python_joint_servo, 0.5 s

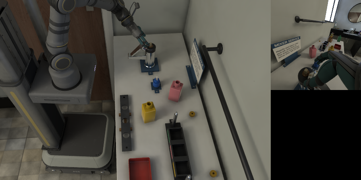R joints -32 11 16 117 -60 65 171, 442 185 194, 58 16 -80, 24 -97 -3, 62, tips 13 2 105, 18 77 106, 3 76 106. Torso joints 487. Base. Camera 428 -743 1007, -2 60 -80, 100 4 0
arm.servo_j([-0.550, 0.187, 0.285, 2.037, -1.053, 1.129, 2.978])
arm.gripper.move(0.062)
arm.move_thumb(0.013, 0.002, 0.105)
arm.move_index(0.018, 0.077, 0.106)
arm.move_middle(0.003, 0.076, 0.106)
torso.move(0.487)
base.move(0.000, 0.000, 0.000)

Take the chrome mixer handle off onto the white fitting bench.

arm.servo_j([-1.379, 0.183, -0.544, 2.099, -0.909, 1.066, 3.027])
arm.move_index(0.018, 0.077, 0.105)
arm.move_middle(0.004, 0.077, 0.106)
